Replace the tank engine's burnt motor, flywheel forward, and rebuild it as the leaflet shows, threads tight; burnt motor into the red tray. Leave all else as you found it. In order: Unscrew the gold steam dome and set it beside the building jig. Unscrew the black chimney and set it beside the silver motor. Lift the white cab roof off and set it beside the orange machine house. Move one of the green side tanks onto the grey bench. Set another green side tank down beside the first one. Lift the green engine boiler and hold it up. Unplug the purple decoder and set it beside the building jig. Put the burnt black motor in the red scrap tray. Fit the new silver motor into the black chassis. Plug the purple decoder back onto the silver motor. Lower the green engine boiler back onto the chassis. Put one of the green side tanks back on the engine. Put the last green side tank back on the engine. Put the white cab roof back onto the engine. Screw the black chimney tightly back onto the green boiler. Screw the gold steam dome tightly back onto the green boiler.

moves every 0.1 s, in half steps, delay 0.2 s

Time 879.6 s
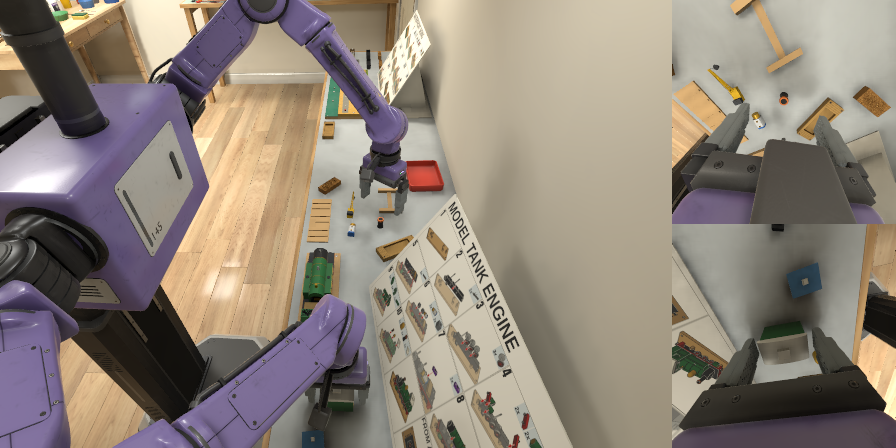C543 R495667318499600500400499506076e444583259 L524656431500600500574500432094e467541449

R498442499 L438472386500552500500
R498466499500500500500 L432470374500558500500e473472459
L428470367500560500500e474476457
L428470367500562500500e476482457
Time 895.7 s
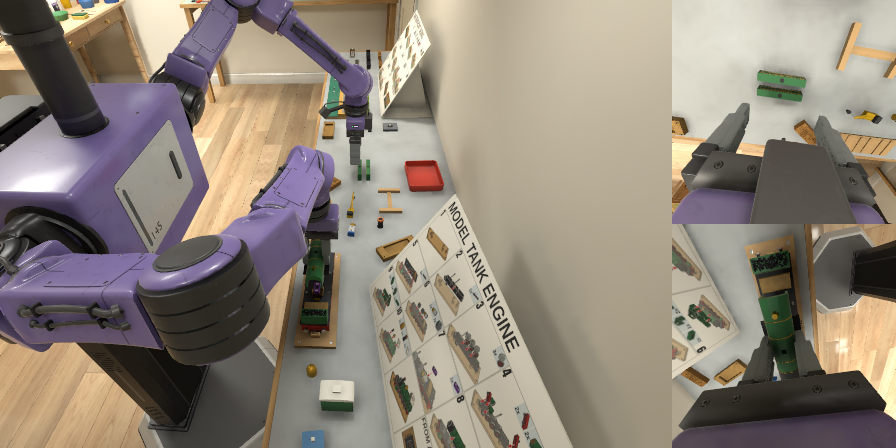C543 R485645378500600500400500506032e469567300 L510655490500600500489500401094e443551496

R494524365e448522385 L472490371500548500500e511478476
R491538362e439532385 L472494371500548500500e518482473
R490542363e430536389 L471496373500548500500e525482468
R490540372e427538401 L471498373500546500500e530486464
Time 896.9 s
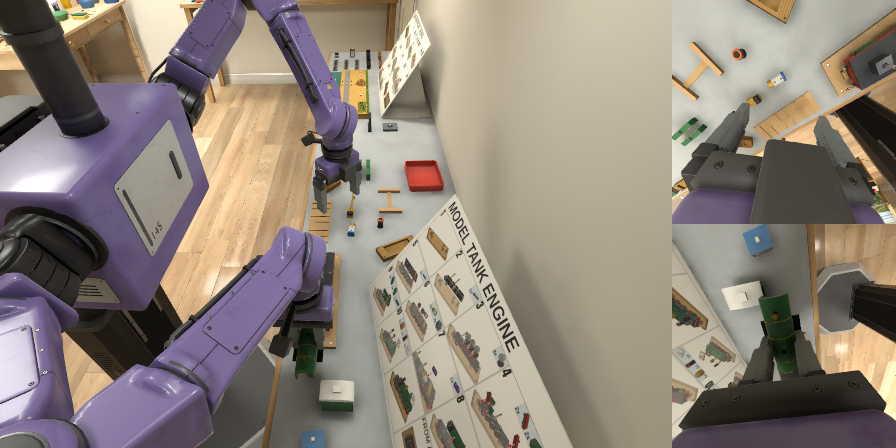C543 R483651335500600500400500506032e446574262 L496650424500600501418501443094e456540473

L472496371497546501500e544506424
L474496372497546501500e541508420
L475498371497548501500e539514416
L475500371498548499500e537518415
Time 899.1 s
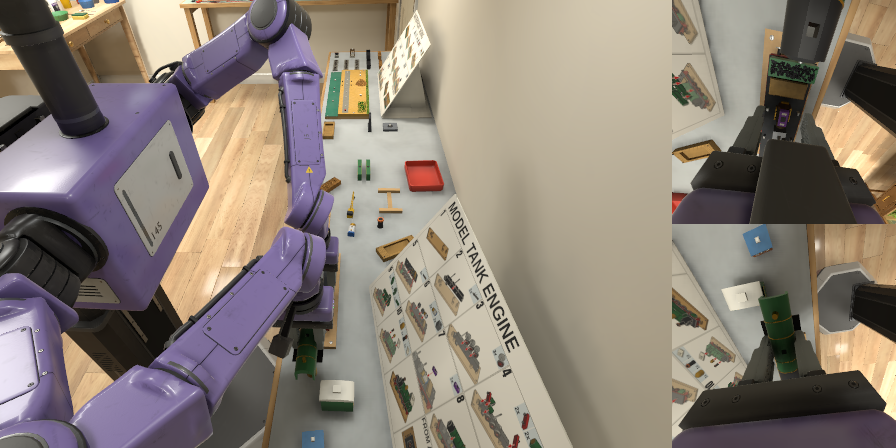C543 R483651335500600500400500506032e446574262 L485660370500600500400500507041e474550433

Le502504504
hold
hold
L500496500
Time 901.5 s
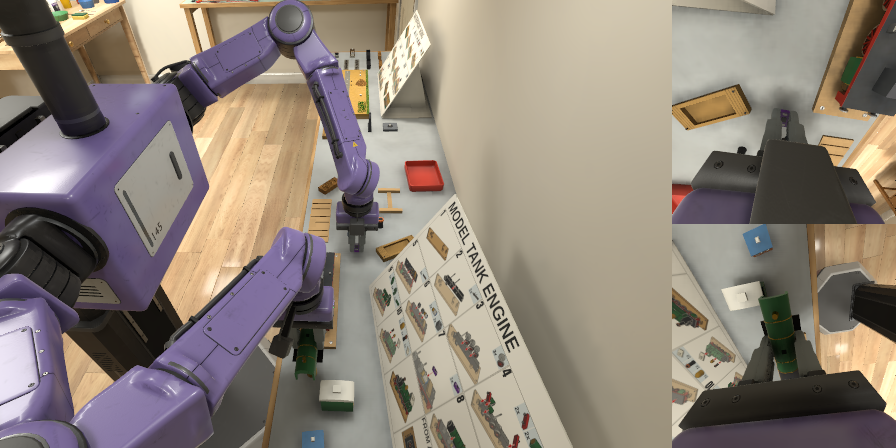C543 R483651335500600500400500506032e446574262 L508673410500600501400500506012e476561464

hold
hold
L500500500500500500516
hold
hold
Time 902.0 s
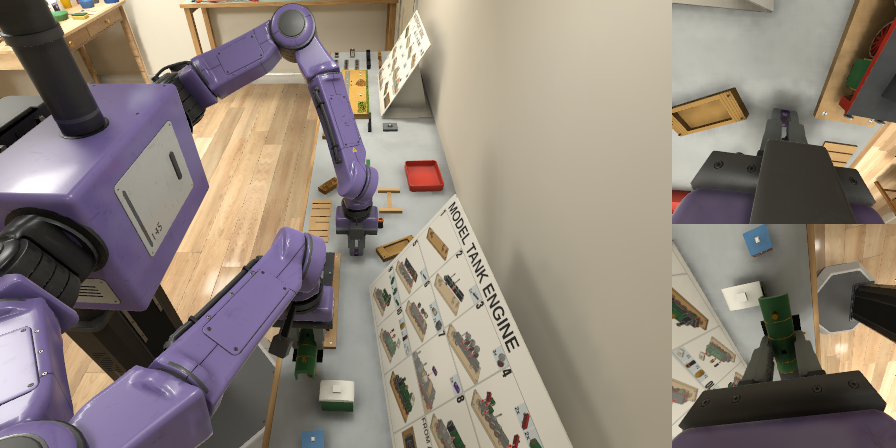C543 R483651335500600500400500506032e446574262 L508676409500600500400500506012e477563463

hold
L500498500
L500482500
L500458500
L498428499
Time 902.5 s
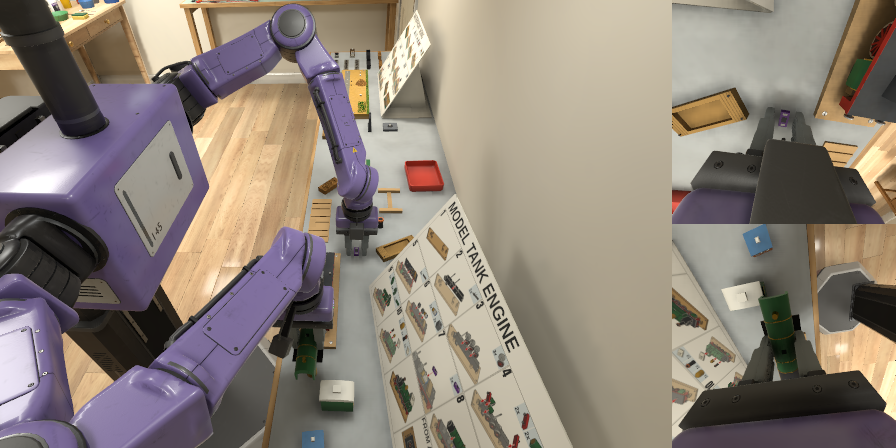C543 R483651335500600500400500506032e446574262 L508675409500600501400500506028e477563462

L498404499e468452528
L493396492
L487396479
L470418448
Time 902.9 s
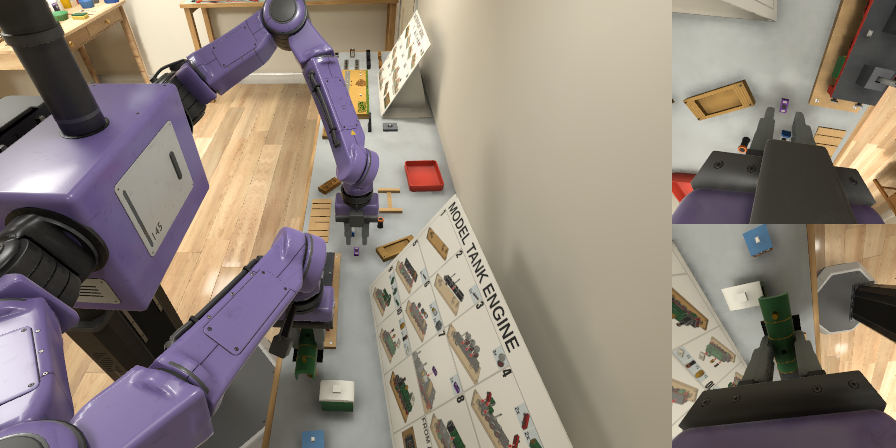C543 R483651335500600500400500506032e446574262 L508663409500600500400500506028e474557465

L451444412
L433472383e506470421
L424488367e512480403
L423502364e512488394
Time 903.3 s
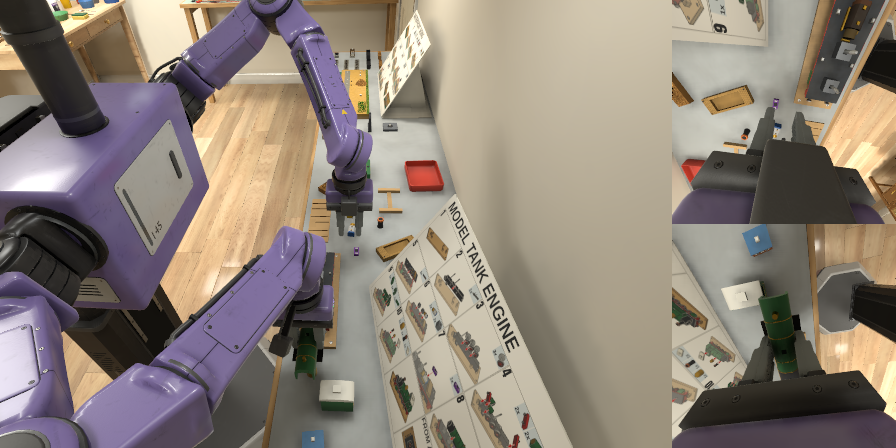C543 R483651335500600500400500506032e447574262 L500650397500600501400500506028e470547459

L425514370e511496389
L439536396
L457558427
L479564460
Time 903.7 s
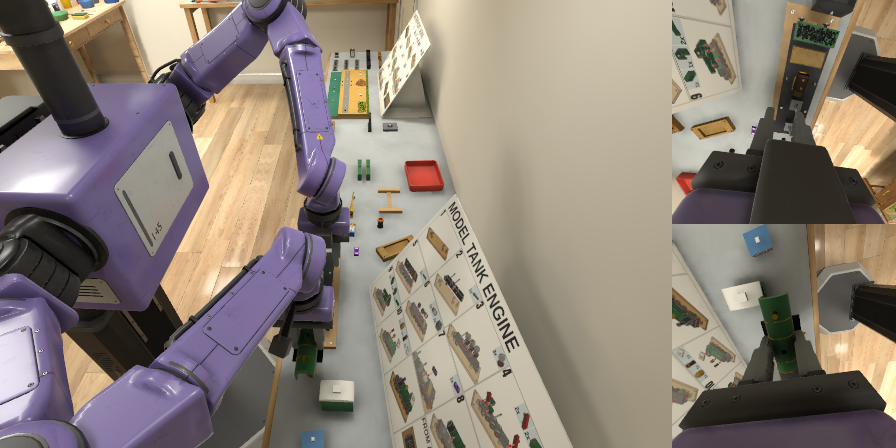C543 R483651335500600500400500506032e446574262 L489651377500600501400500506028e471546445

L491558483
L499538497498502499500
L500520500
hold
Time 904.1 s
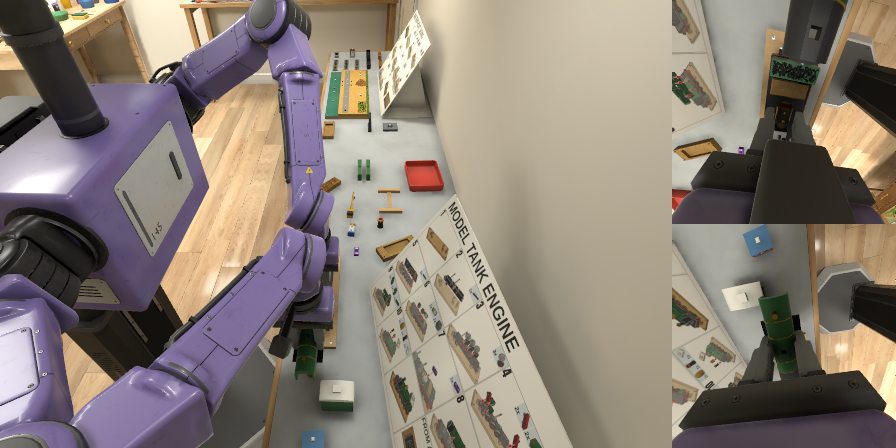C543 R483651335500600500400500506032e446574262 L485661370500600501400500506028e474550433

hold
hold
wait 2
L499500502500500500472
hold
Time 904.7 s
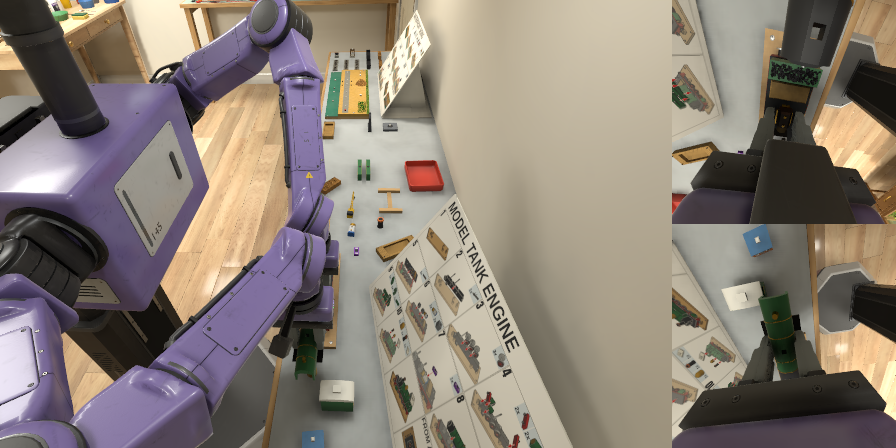C543 R483651335500600500400500506032e446574262 L485662370500600501400500507028e474551432

hold
hold
L500494500
L498480499497500501500
L499460502
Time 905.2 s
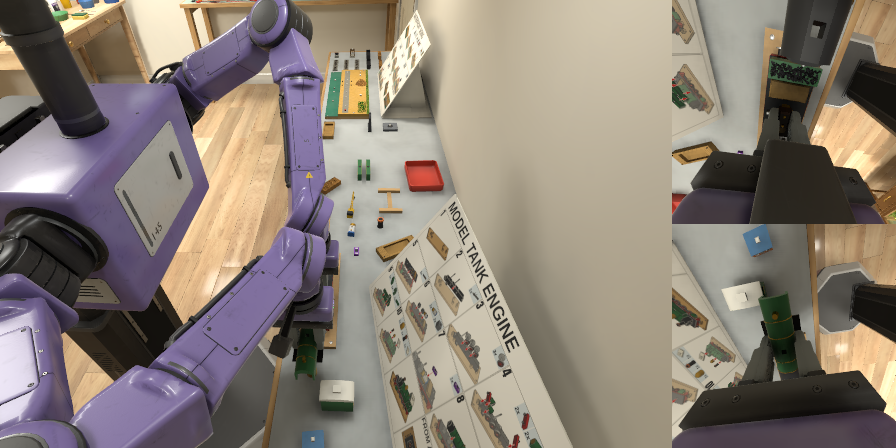C543 R483651335500600500400500506032e446574262 L485662370500600501400500507017e474551432

L504436509e487474539
L516424525e484470553
L535434552500496500500e487478571
L554454579502492501500
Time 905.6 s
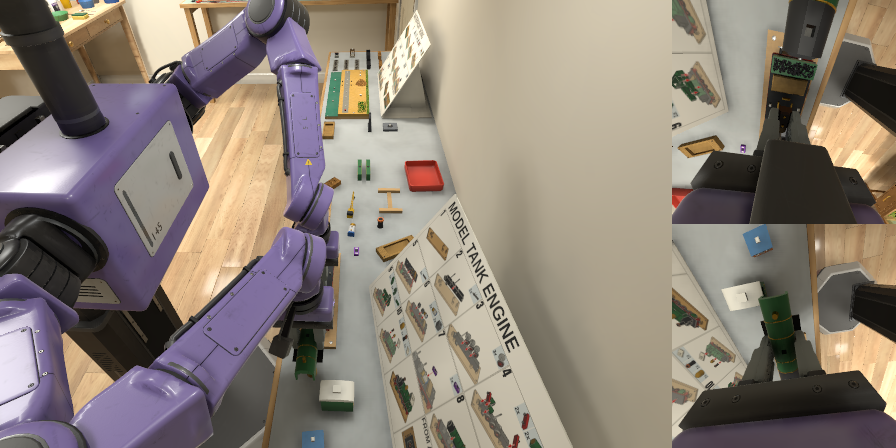C543 R483651335500600500400500506032e446574262 L485655371500600499400500507017e473548435

L568478599502490501500
L574492609502490501500
L575500612500490500500
L575502612500490500500e492522583
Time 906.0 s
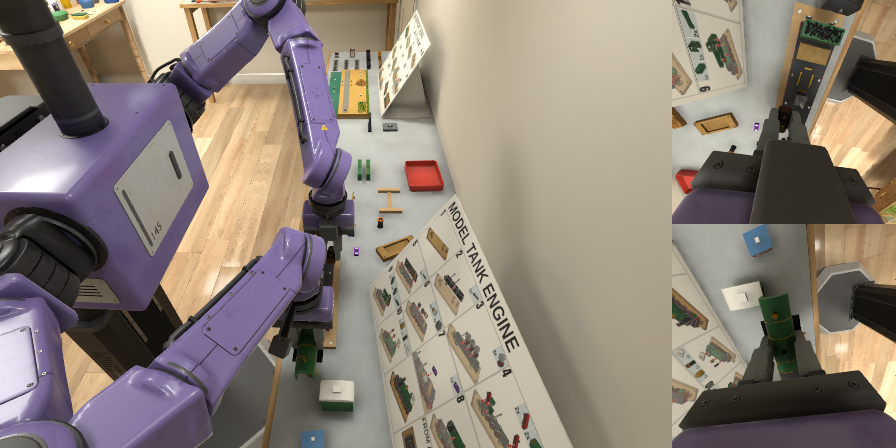C543 R483651335500600500400500506032e446574262 L496647386500600499400500502017e470546452

L576502610500490500500e490526577
L576504610501490498500e490528570
L576504610501488498500e490526561
L575504612503488499500e490526554
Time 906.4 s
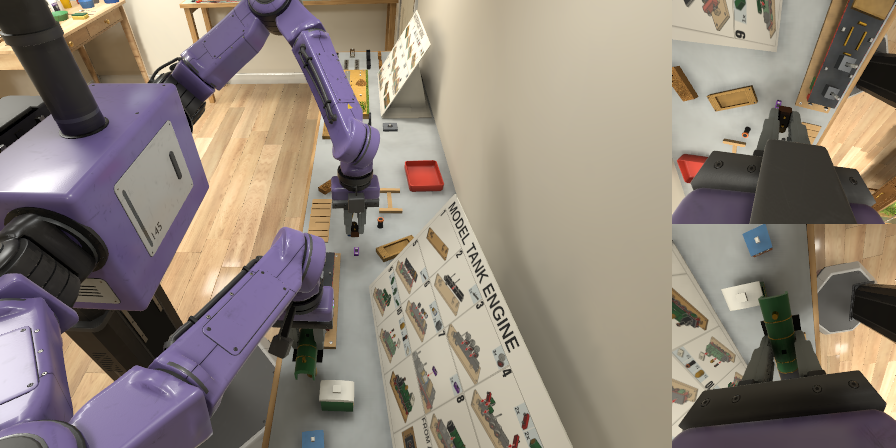C543 R483651335500600500400500506032e446575262 L509648405500600499400500496017e469550466

L576502610502488501500
L576502610500490500500
L576502610500490500500
L575502612501490498500
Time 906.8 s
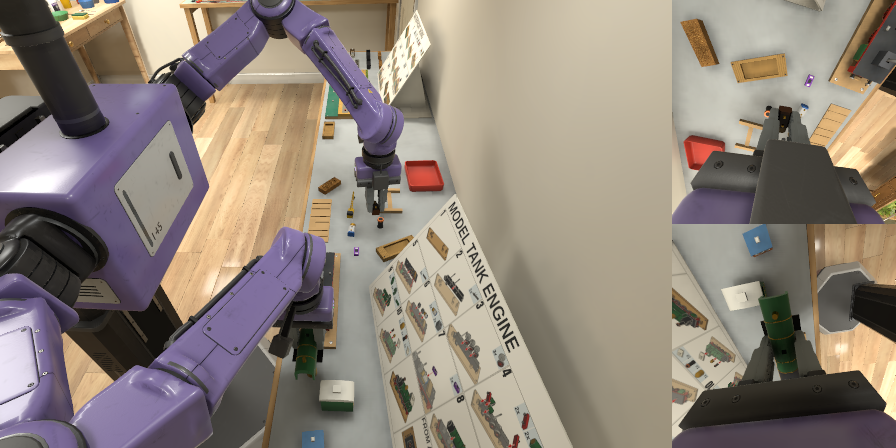C543 R483651335500600500400500506032e446574262 L521648421499600499400499490017e468553473

L575502612501490498500e501532526
L577502611501488498500e506538522
L576502610501488498500
L576502610501488498500
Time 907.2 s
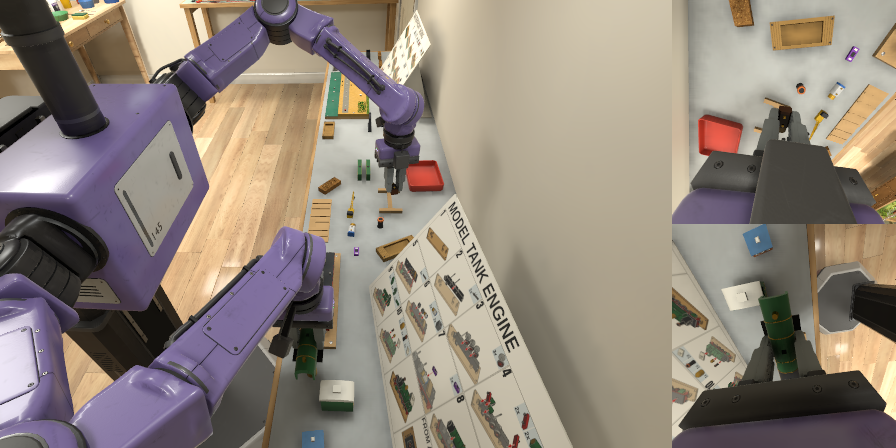C543 R483651335500600500400500506032e446574262 L534649440499600499401499485017e467558478

L576502610501490498500
L576504608501490498500
L576514605501490498500
L568530594501492498500
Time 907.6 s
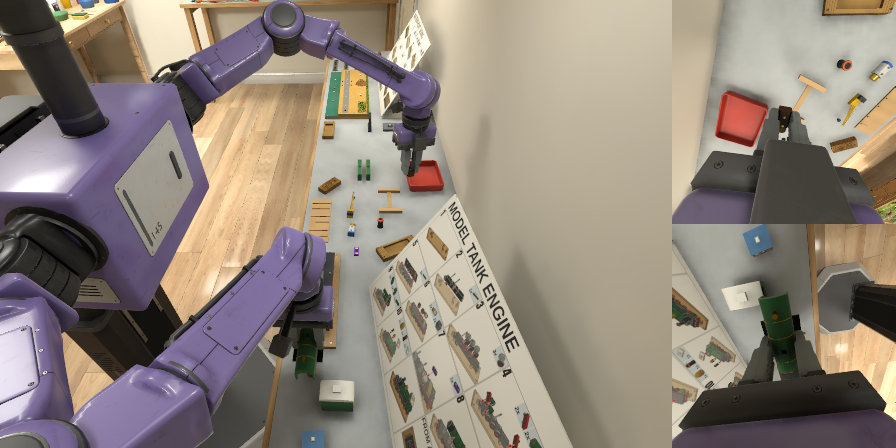C543 R483651335500600500400500506032e446574262 L546649459499600499403499478017e469565480

L550558570501494498500
L531576543501496498500
L515580518
L507564504
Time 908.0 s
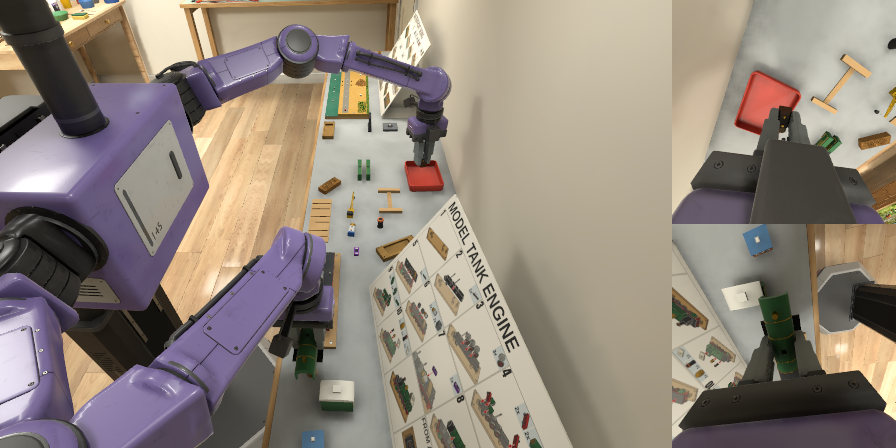C543 R483651335500600500400500506032e446574262 L557655474499600499404499473017e476576475

L504540498
L501518498501500498500
hold
hold
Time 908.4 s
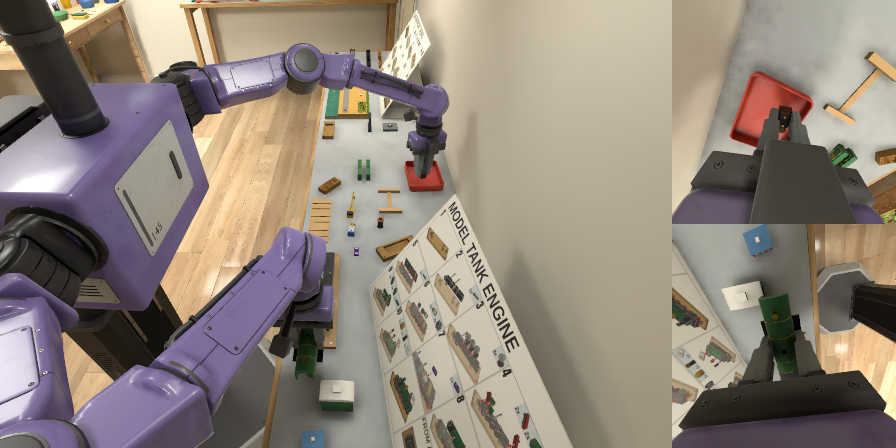C543 R483651335500600500400500506032e446574262 L558666476500600499404499473017e478585471

hold
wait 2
L500514500
L500530500502500501500
L498540499
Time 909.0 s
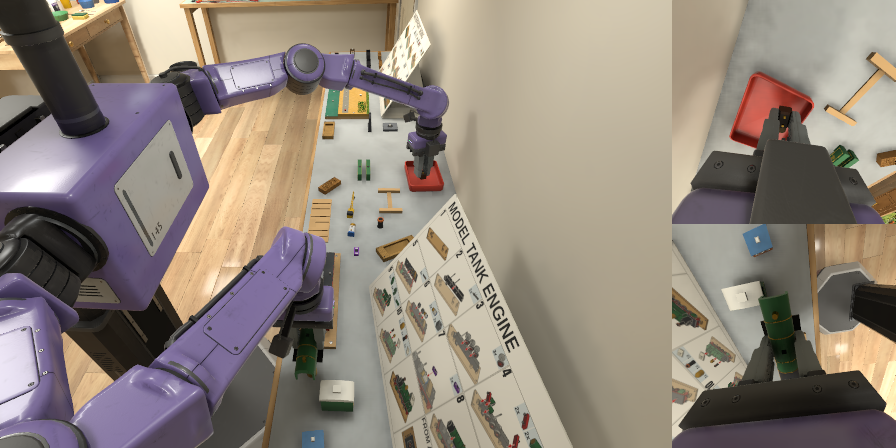C543 R483651335500600500400500506032e446574262 L558666476500600500404500473017e478585471

L501536498
L500524500
hold
hold
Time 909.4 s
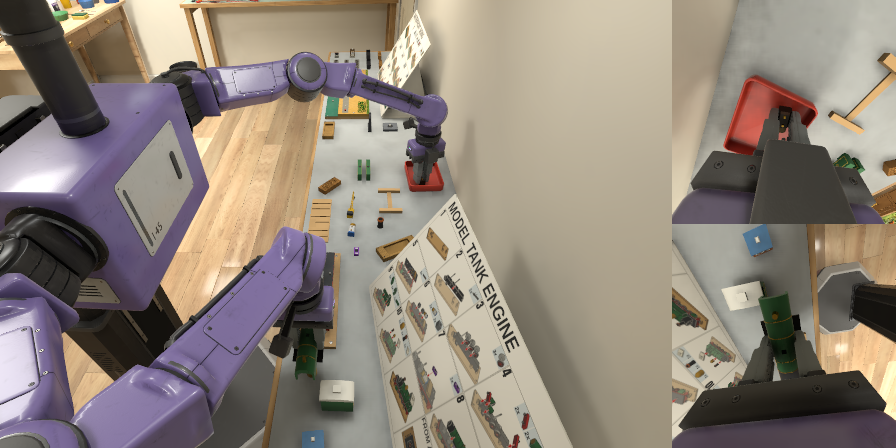C543 R483651335500600500400500506032e446574262 L558672476499600500404499473017e479589469

hold
hold
L500500500500500500514
L500500500500500500511
hold
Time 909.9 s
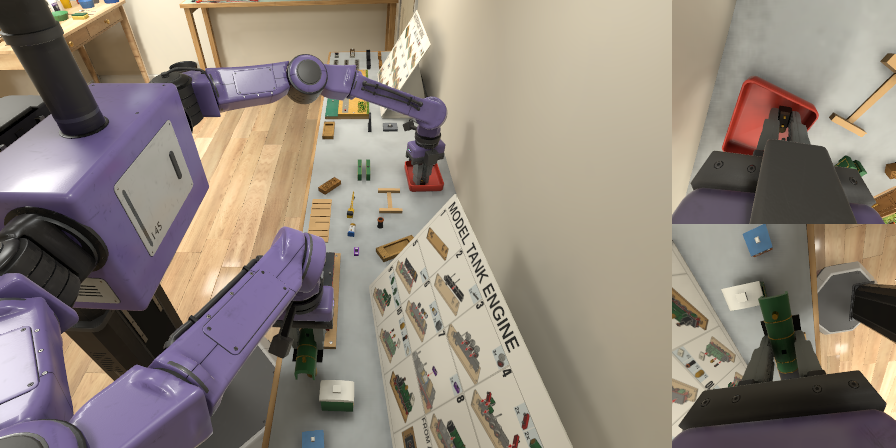C543 R483651335500600500400500506032e446574262 L558673476500600500404500473017e479590469

hold
L500486500
L500462500
L498432499
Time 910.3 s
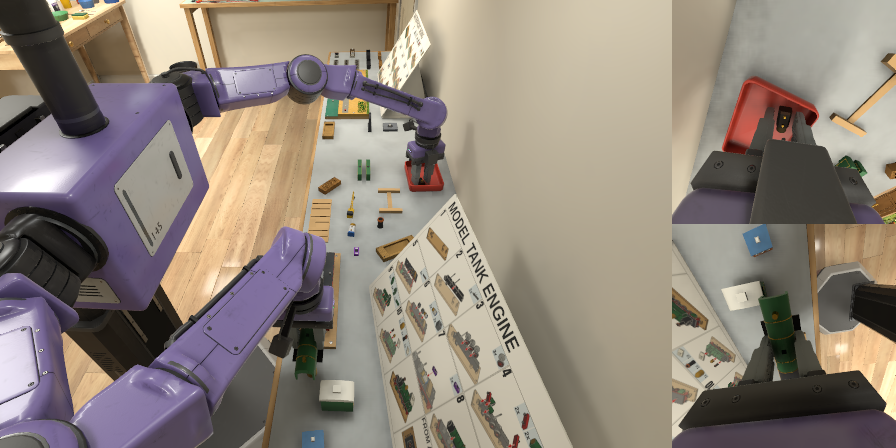C543 R483651335500600500400500506032e446574262 L558673476499600500404500473028e479590469

L497406498e485442526
L483402486500504500500e474428538
L457412462500512500500
L428438433499518502500
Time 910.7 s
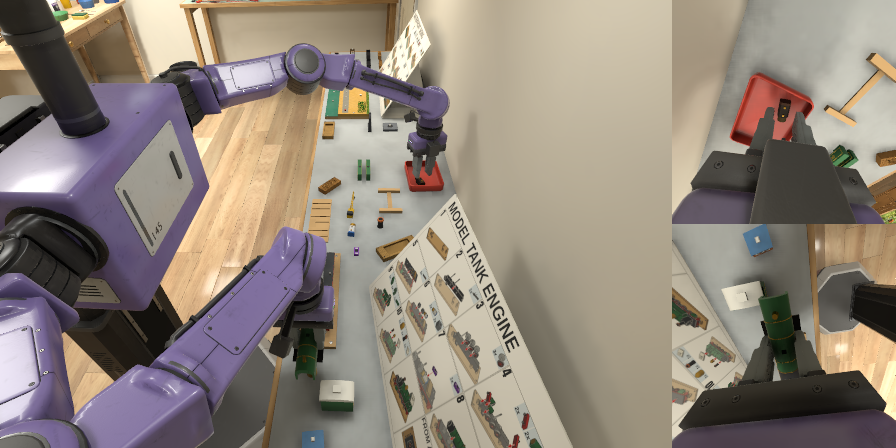C543 R483651335500600500400500506032e446574262 L558664476500600500404500473028e478583471

L401466411499524502500
L385486395499528502500
L377496388499530502500e448450542
L376500386499532502500e456462533
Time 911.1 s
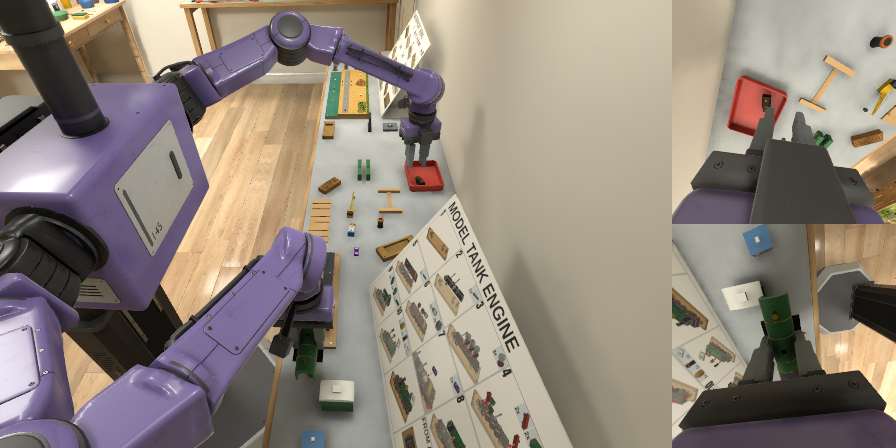C543 R483651335500600500400500506032e446574262 L549651467500600501402500481028e470569480

L376500386499532502500e465468521
L376502386499532502500e474470508
L377506388498532503500e485472498
L387520399498528503500e500482488
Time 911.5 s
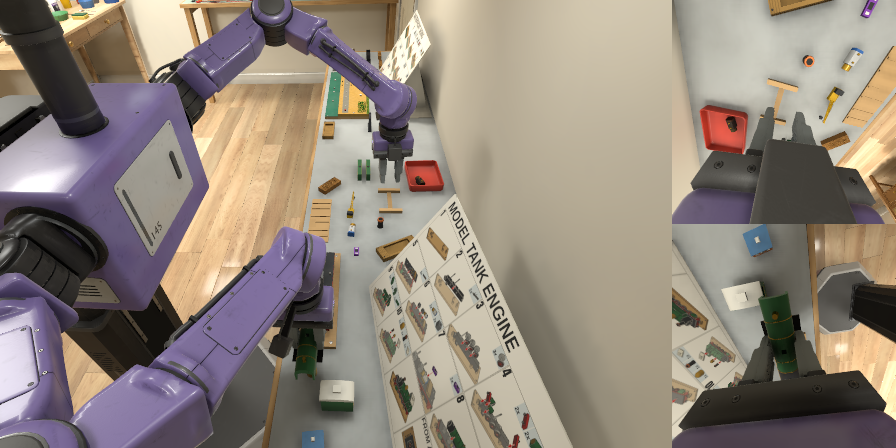C543 R483651335500600500400500506032e446574262 L529651448501600501400501499028e462561486

L407542417499522502500e514494480
L436562443499516502500e525510477
L465570469e528518479
L485556487e523522488
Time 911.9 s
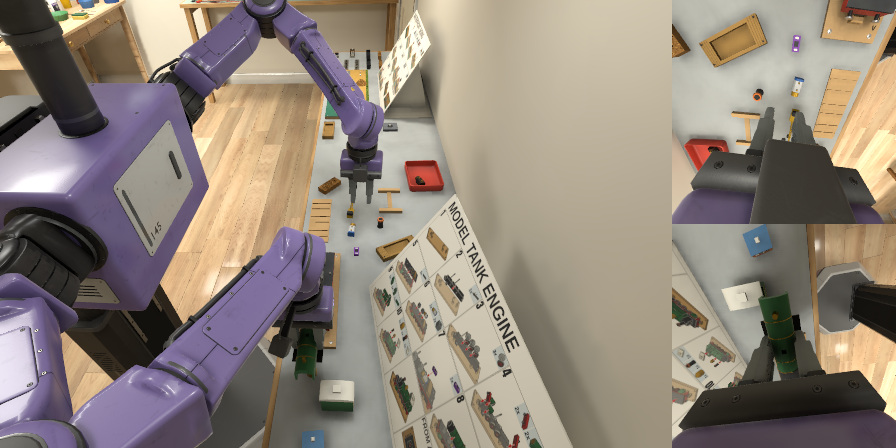C543 R483651335500600500400500506032e446574262 L508655429501600501401501517028e462557484

L495532497
hold
hold
hold
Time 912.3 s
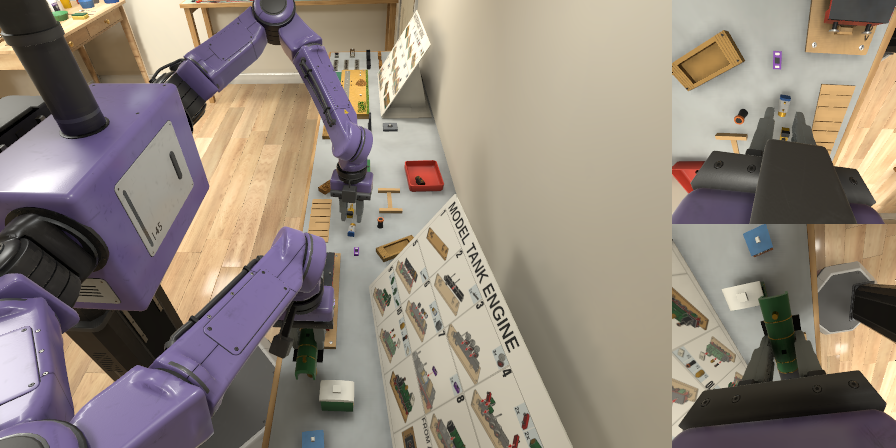C543 R483651335500600500400500506032e446574262 L505664427500600500402500519028e465560482

L500500500
hold
hold
L500524500
L500546500
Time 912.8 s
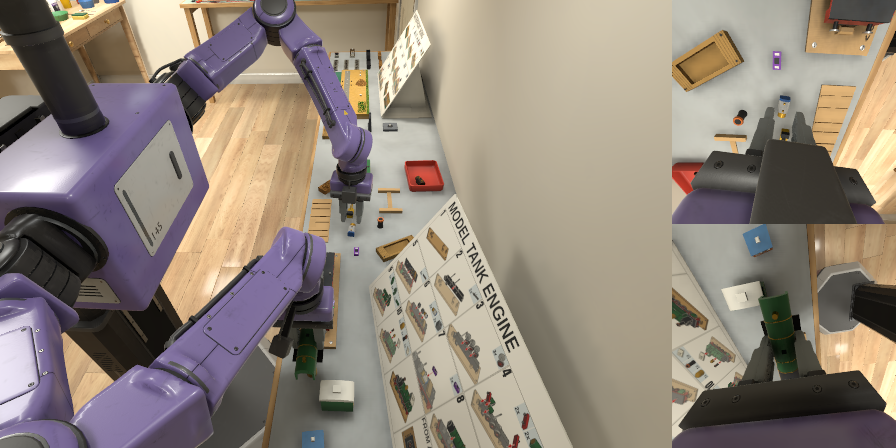C543 R483651335500600500400500506032e446574262 L505664427500600500402500519028e465560483

L500558500
L500552500
L500532500
hold
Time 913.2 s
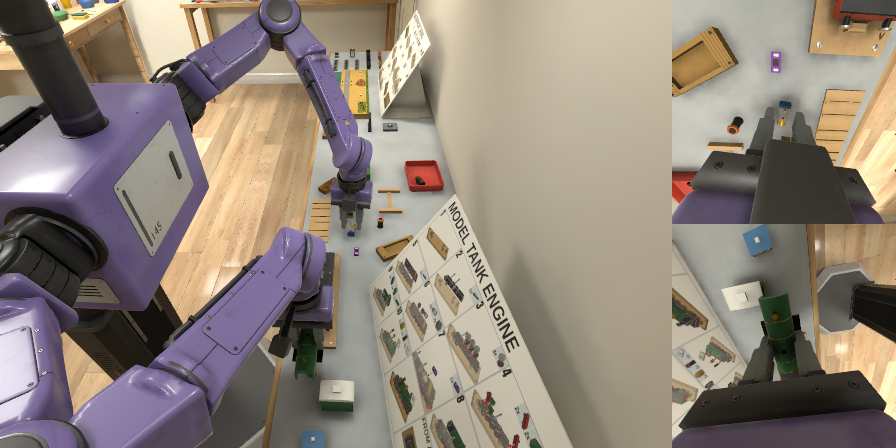C543 R483651335500600500400500506032e446574262 L505671427499600500402499519028e468562481

hold
hold
L500500500
hold
L500500500500502500472
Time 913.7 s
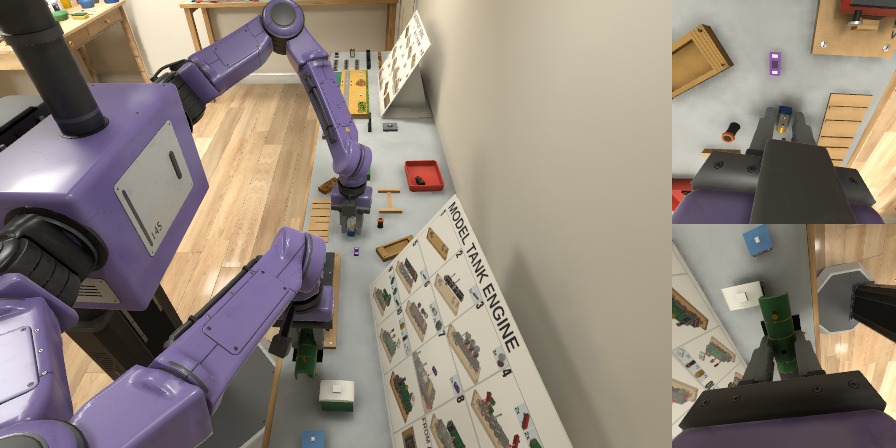C543 R483651335500600500400500506032e446574262 L505674427500600500402500519028e469564480

hold
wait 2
L500492500
L500476500
L498452499e480480514
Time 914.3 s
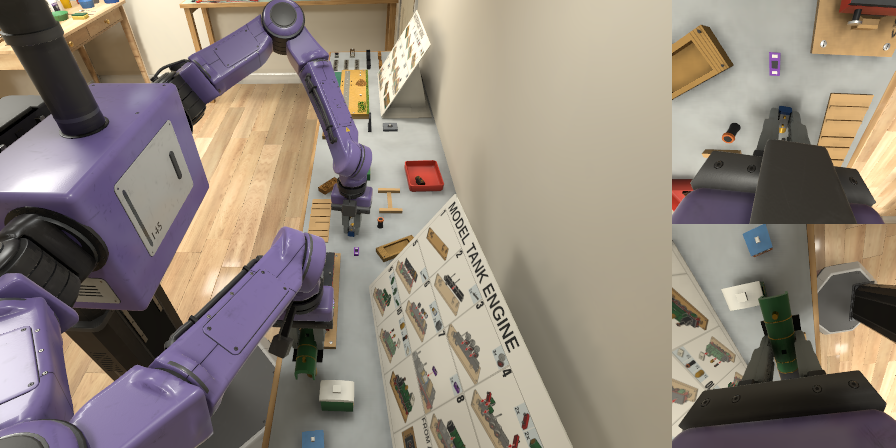C543 R483651335500600500400500506032e446574262 L505674427500600500402500520017e469564480

L498426499e470470520
L498406499e463462520
L499394497e460456518
L492400482502498501500e470454504
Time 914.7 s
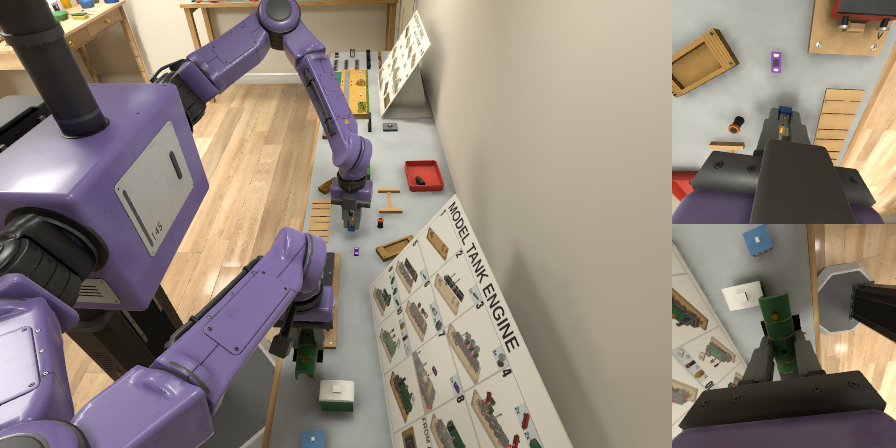C543 R483651335500600500400500506032e446574262 L505667427500600500402500520017e466561482

L482416451502496501500e489454480
L470442419502494501500
L462468393500494500500
L457488381499492502500
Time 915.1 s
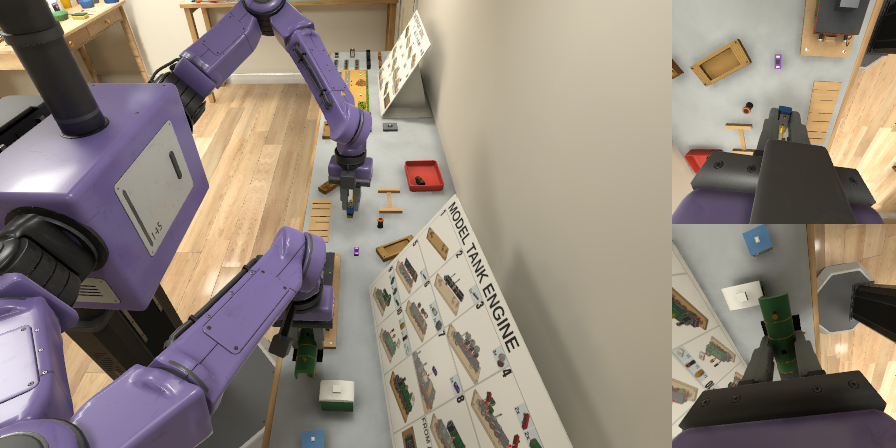C543 R483651335500600500400500506032e446574262 L504650424500600500402500519017e461554483

L456498376499492502500e536476405
L454502375499492502500e534484400
L454504375498492499500e529488397
L457504374498492499500e525490392
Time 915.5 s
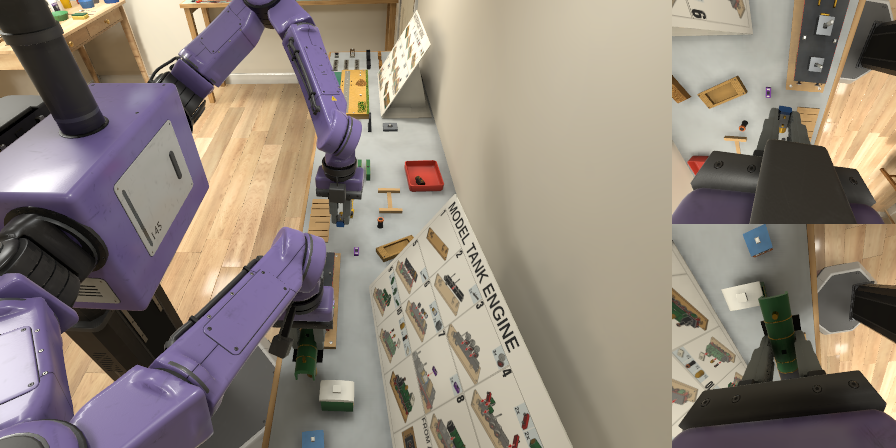C543 R483651335500600500400500506032e447574262 L498646405500600501401500515017e466547469

L454508375498492499500e520496389
L460524385497492501500
L465546404
L476562433497496501500
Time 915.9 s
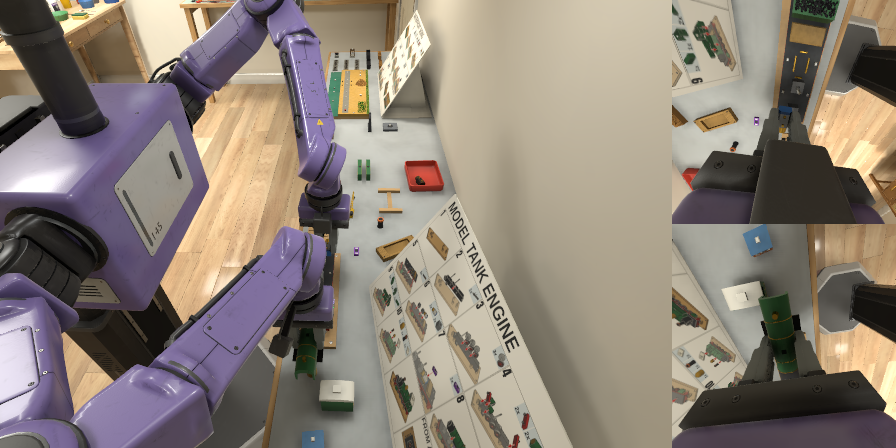C543 R483651335500600500400500506032e446574262 L489648381500600501400500510017e471545446

L489566464
L496552486498498499500
L501532498
hold
